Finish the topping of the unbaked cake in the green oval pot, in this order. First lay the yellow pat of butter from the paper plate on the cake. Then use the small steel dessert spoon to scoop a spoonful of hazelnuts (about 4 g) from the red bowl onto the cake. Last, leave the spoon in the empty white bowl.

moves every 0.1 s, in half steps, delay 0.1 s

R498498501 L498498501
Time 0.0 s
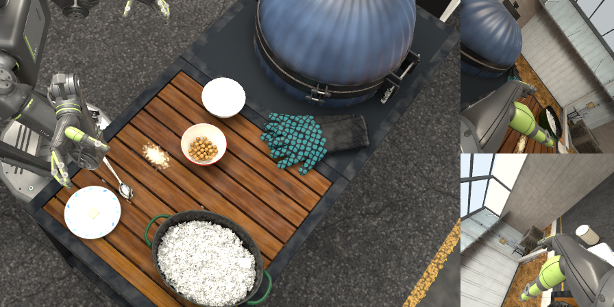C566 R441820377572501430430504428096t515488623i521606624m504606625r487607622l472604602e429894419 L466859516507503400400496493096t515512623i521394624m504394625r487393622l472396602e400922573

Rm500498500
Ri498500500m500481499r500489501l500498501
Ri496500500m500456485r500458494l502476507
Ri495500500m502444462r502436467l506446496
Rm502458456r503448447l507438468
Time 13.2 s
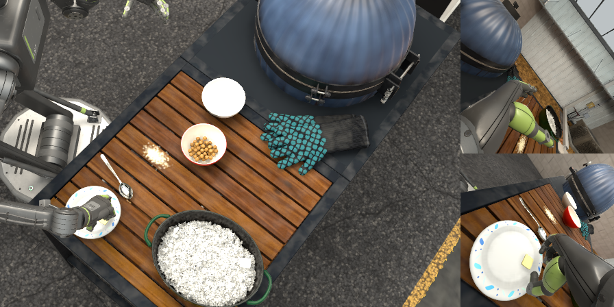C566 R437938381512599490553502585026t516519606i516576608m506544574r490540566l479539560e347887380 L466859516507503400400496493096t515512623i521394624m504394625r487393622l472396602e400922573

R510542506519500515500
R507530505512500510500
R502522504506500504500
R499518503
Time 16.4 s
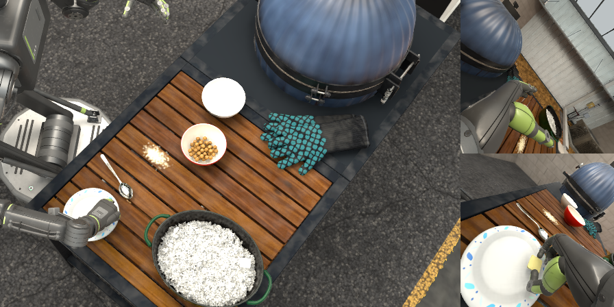C566 R438941383502600504553496585017t517522606i518563607m506544568r490541561l478540555e356888378 L466859515507503400400496493096t515512623i521394624m504394625r487393622l472396602e400922573

R531446482504516494500
R556442469504528489500
R571434459504538487500
R580432455505542484500
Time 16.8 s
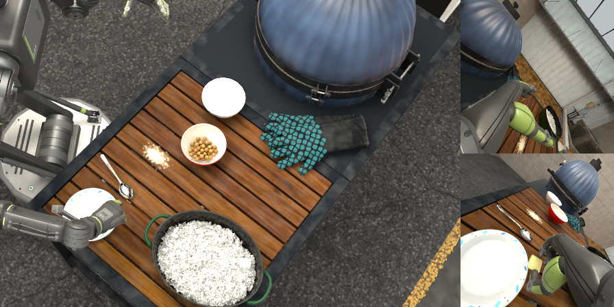C566 R447929377509599506565490575017t517522606i518563607m506544568r490541561l478540555e358886377 L466859515507503400400496493096t515512623i521394624m504394625r487393622l472396602e400922573

R583434456504542482500
R585438455502544481500e529488492
R587452454499546480500
R592466451498548479500
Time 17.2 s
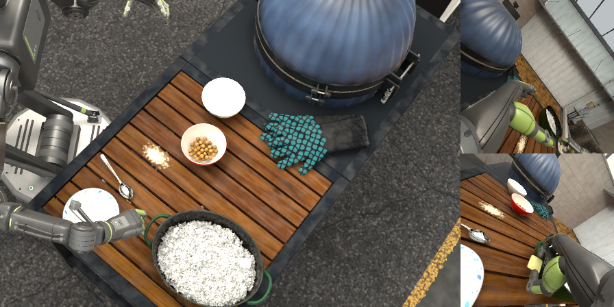C566 R466915367523597503584478550017t517522606i518563607m506544568r490541561l478540555e365884375 L466859515507503400400496493096t515512623i521394624m504394625r487393622l472396602e400922573

R593488453496550479500
R593506453495550480500t499502500i501496499m500500499r500501499
R595518454492550479500l500500499
R595524457490548480500t499502499
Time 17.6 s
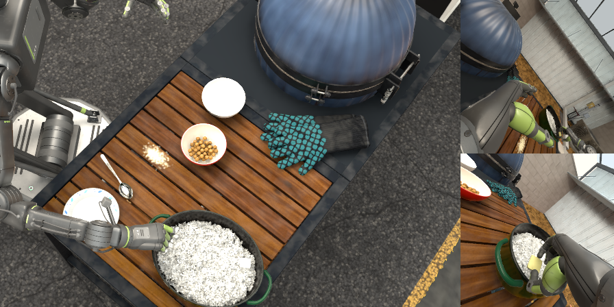C566 R487913355536593490592466517017t517522607i518563608m506544567r490541560l478540555e375885376 L466859515507503400400496493096t515512623i521394624m504394625r487393622l472396602e399922573

R587526460490544485500r499500499
R573528467494536492500
R548538480502520508500
R524544490512508523500
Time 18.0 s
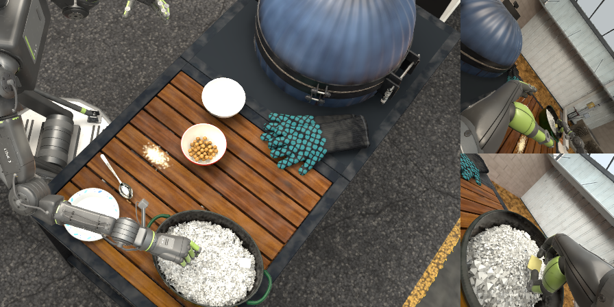C566 R504920345538589476591459491016t517522607i518563608m506544567r490541559l478540554e392892383 L467859515507503400400495493096t515512623i521394624m504394625r487393622l472396602e399922573

R511542495515502526500
R505538497513500521500
R503532501506500512500
R499524503503500505500t500501499i500497498
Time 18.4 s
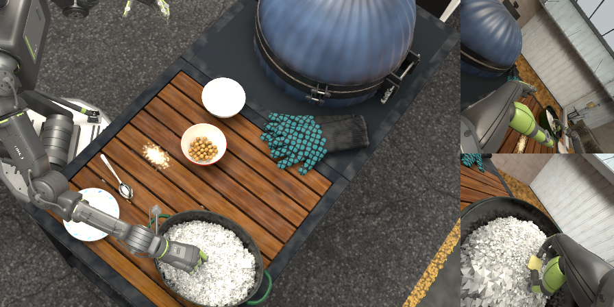C566 R506930344522597486596476486016t517522607i518563608m506544567r490541559l478540554e405888387 L466859515507503400400496493096t515512623i521394624m504394625r487393622l472396602e399922573

R499512503t500502499i500496499r500500501
Rm500500501l501500501
hold
hold
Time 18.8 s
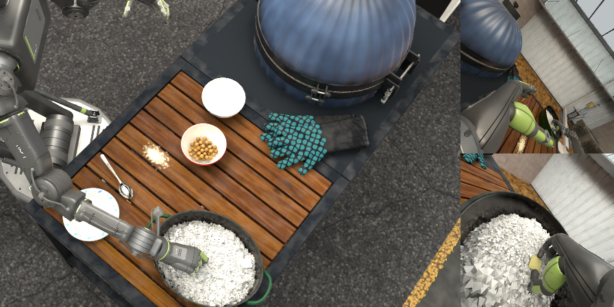C566 R506933344521597487596478486016t517523607i518564609m506544567r490541560l478540554e407888388 L466859515507503400400496493096t515512623i521394624m504394625r487393622l472396602e399922573

hold
hold
R496498502
hold
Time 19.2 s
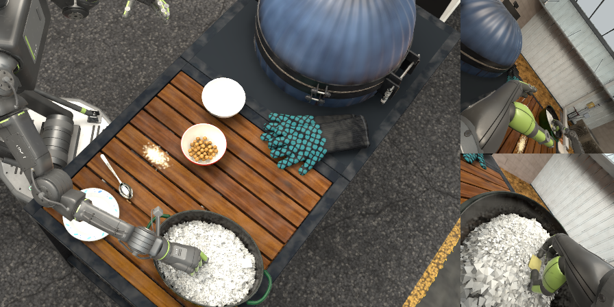C566 R506933344521597486596478486016t517523607i518564609m506544568r490541560l479540555e407888388 L466859515507503400400496493096t515512623i521394624m504394625r487393622l472396602e399922573

R496496502
hold
hold
hold
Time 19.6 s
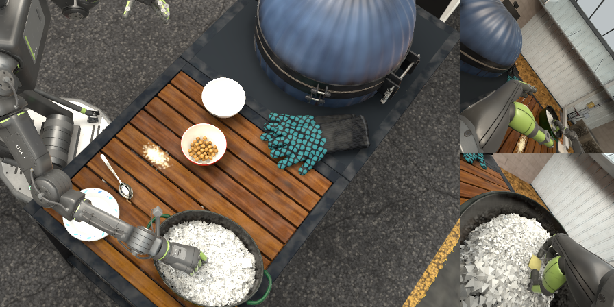C566 R506933344521597486596478486016t517523607i518564609m506544568r490541560l479540555e407888388 L466859515507503400400496493096t515512623i521394624m504394625r487393622l472396602e399922573

Rt500502499
Rt500501499i501498498m500500501r500500501l500500501
Rt500499499i500504499m500500504r500500502l501499502
Rt499497500i499510499m500500506r500501503l501498503
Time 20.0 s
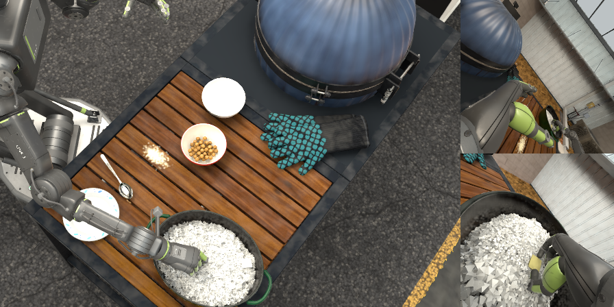C566 R506933344521597486596478486016t517523607i518564608m506544568r490541561l478540555e407888388 L466859515507503400400496493096t515512623i521394624m504394625r487393622l472396602e399922573

Rt499496501i498510500r500501503l501498503
Rt500497500r500500502l500500502
Rt500499500
Ri500501500r500499501l500501501
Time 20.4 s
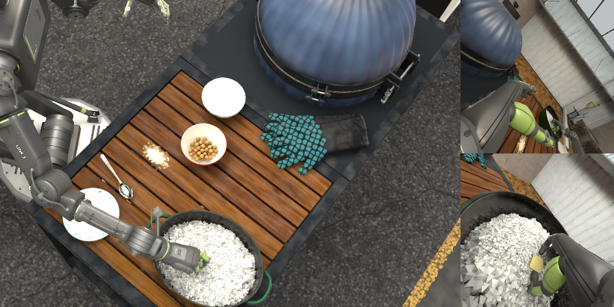C566 R506933344521597486596478486025t517519607i516574608m506544574r490542564l479539559e407888388 L466859515507503400400496493096t515512623i521394624m504394625r487393622l472396602e399922573

hold
R497486504r500499501
R496472504499500498500t500498500i500504500r500499501
R491460505494500492500t499494503i499506503
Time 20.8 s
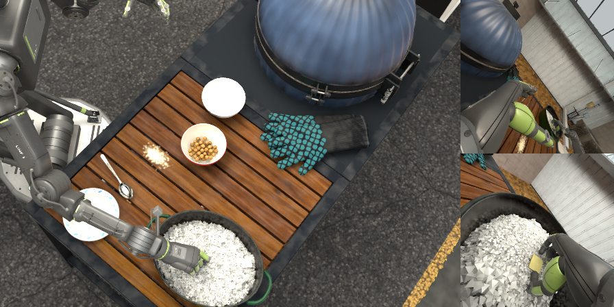C566 R506931345521597486596477486025t517519607i516575608m506544574r490541565l479539559e406888388 L467859515507503400400496493096t515512623i521394624m504394625r487393622l472396602e399922573

R486454507489500483500
R483450511486500476500t499496502
R482450514485500474500
R486458512487500479500
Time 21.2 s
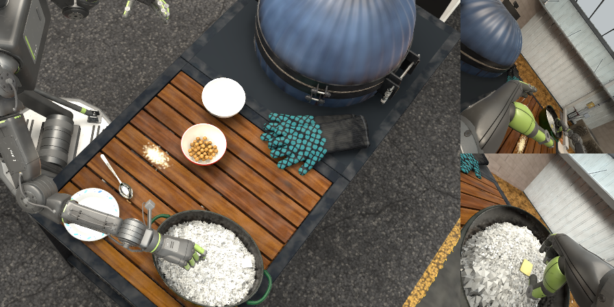C566 R504921346533592478592463489034t516513609i515580611m506544574r490540566l479539559e397891385 L466859515507503400400496493096t515512623i521394624m504394625r487393622l472396602e399922573

R489470510491500487500
R494482505494500492500
hold
hold
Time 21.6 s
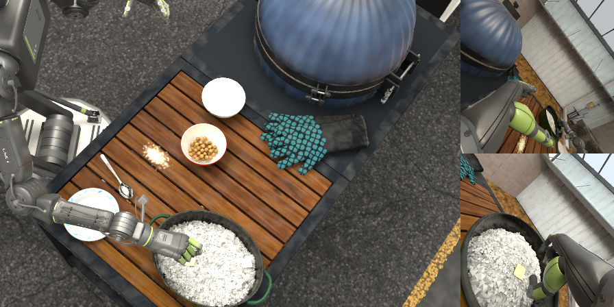C566 R502916347542586472589454491034t515513609i515580611m506544574r490540566l479539559e389893384 L466859515507503400400496493096t515512623i521394624m504394625r487393622l472396602e399922573

hold
hold
hold
Rt500500501i500501501m500500501
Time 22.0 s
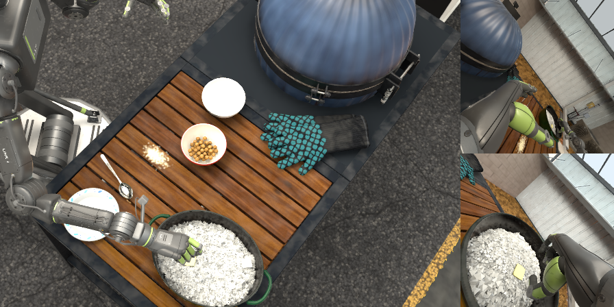C566 R502916347542586472589455491034t515513609i515580611m506544574r490540566l479539559e389893384 L466859515507503400400496493096t515512623i521394624m504394625r487393622l472396602e399922573

Rt501497506i501506507m500501509
Rt502489512i503515513m499507529
Rt499480513i506521512m499535547
Rt500479508m500555540
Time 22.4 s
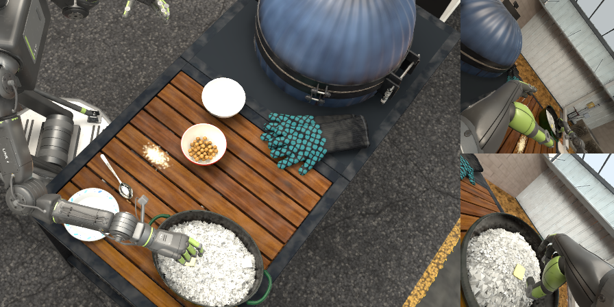C566 R502916347542587472589455491048t517506618i517592622m505545594r490540566l479539559e389893384 L466859515507503400400496493096t515512623i521394624m504394625r487393622l472396602e399922573

Ri505506502m501552522
Rt500495500i503503500m501533504
Rt499498499m501514499
hold
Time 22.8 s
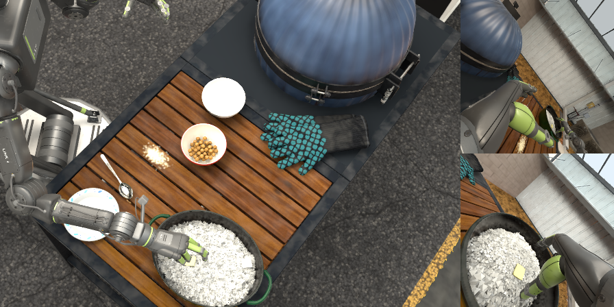C566 R502916347542587472589455491096t516489623i523604625m506603626r490540566l479539559e389893384 L466859515507503400400496493096t515512623i521394624m504394625r487393622l472396602e399922573

Rm500502500
R501496506498498501500t500511501i500487501m500490500
R504494516495492503500t500515501i500484501m500487500
R506492529490486507500i500486501m500488500
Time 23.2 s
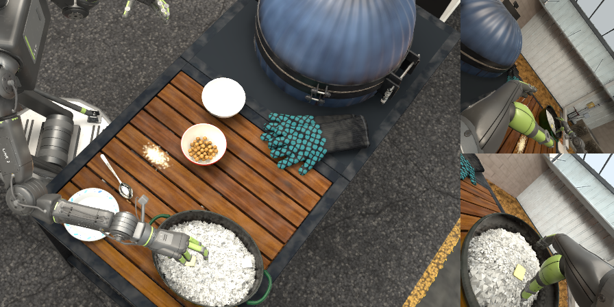C566 R503916347541587472589455493092t515492623i523598625m506601625r490540566l479539559e389893384 L466859515507503400400496493096t515512623i521394624m504394625r487393622l472396602e399922573

R509488545483480511500t500508501i500488500m500488500
R512486559476472514500t500510501i500487500m500488500
R512486568471466517500t500513499i500488500m500488500
R510484573469462518500t500499498i500488500m500488500
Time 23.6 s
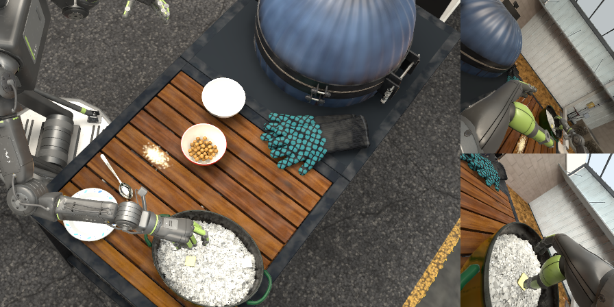C566 R505914357539586466592464515060t515508626i523581625m506585625r490540566l479539559e391891382 L466859515507503400400496493096t515512623i521394624m504394625r487393622l472396602e399922573

R508486574470460520500t500505499i500488500m500488500
R506488573469460518500t500509499i500488500m500488500
R502492571468460516500t500510500i500495500m500488500
R497496569469460518500t500511500i500496500m500495500
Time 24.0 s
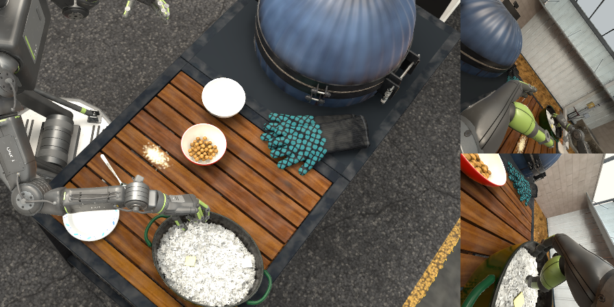C566 R507912373538582457586485548037t515516624i523567625m506570625r490540566l479539559e395887381 L467859515507503400400496493096t515512623i521394624m504394625r487393622l472396602e399922573

R491500563471460517500t500511500m500496500
R488502560470458515500t500506499i500495499m500497499
R486504561470458515500t500502500i500499500m500498500
R485504559470458515500t500506498i500497499m500497499
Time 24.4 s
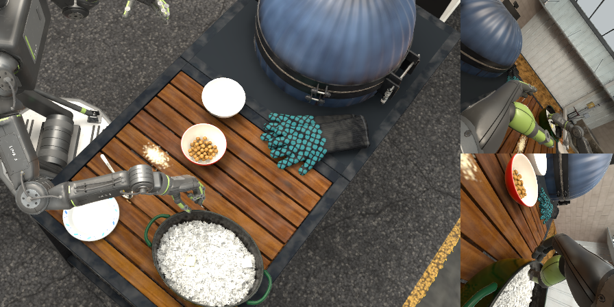C566 R506912386543575450568510573022t515527624i523563625m506564625r490540566l479539559e398884381 L466859515507503400400496493096t515512623i521394624m504394625r487393622l472396602e399922573

R483506556470458515500t501517495i499493498m500493497r500500498l500500498
R480508553471458514500t500501500i500501500m500500501r500500501l501500500
R475510548472458516500t500504500i500499500m500498500r500500499l500500499
R472510546472456516500t499492503i501505502m500505502r500500501l500500501
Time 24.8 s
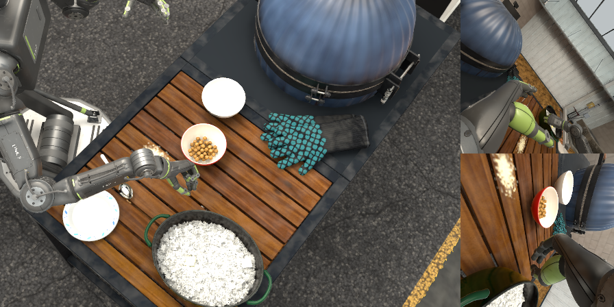C566 R503914398551569448539535585011t515535622i523560624m506561624r490540565l479539559e401882381 L466859515507503400400496493096t515512623i521394624m504394625r487393622l472396602e399922573

R471510544473456514500l500500501
R469512540473456514500t500496501r500500501
R466512540474458515500
R464512536475456517500
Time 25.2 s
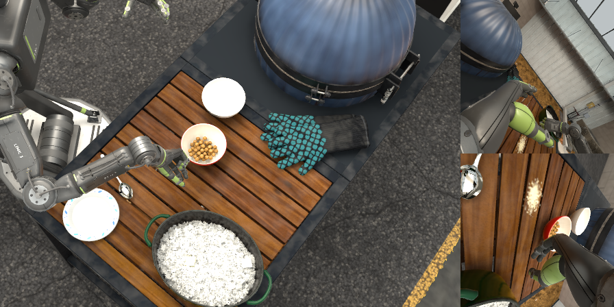C566 R497917407560565452505556583019t515530624i524564626m506564625r490540566l479539560e403881381 L466859515507503400400496493096t515512623i521394624m504394625r487393622l472396602e399922573

R461514533475454517500
R459514530477456516500
R457514526477456516500
R456514524478454518500
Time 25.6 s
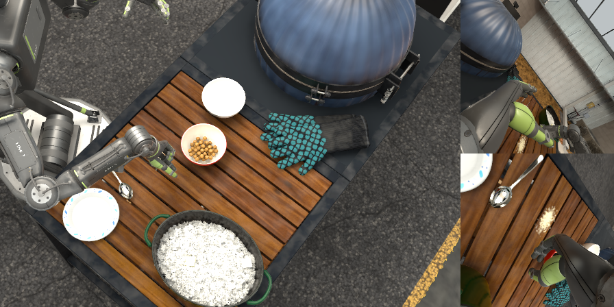C566 R489921415566564462472569567020t515530624i524564626m506565625r490540566l479539560e404880381 L466859516507503400400496493096t515512623i521394624m504394625r487393622l472396602e399922573

R455514523480454517500
R453512522480454517500
R450512516480454519500
R448512513481454521500
